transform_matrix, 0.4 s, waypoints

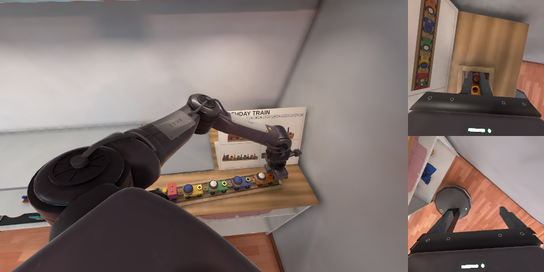R 264 -362 272, 0 0 -100, 0 -100 0, 110. L 600 43 47, 24 -18 -95, -62 -79 0, 16. Base. Head 42 48. Camera 113 51 720, 49 45 -74, 67 -74 0
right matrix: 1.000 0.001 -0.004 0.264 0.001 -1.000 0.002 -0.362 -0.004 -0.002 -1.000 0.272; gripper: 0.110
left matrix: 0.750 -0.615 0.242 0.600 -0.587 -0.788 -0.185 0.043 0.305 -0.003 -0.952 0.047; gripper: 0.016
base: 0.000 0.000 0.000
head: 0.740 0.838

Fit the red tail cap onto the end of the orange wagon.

right matrix: 1.000 0.000 -0.001 0.264 0.000 -1.000 0.001 -0.362 -0.001 -0.001 -1.000 0.272
left matrix: 0.754 -0.610 0.245 0.600 -0.580 -0.793 -0.187 0.043 0.308 -0.001 -0.951 0.045; gripper: 0.029
base: 0.000 0.000 -0.001
head: 0.729 0.840
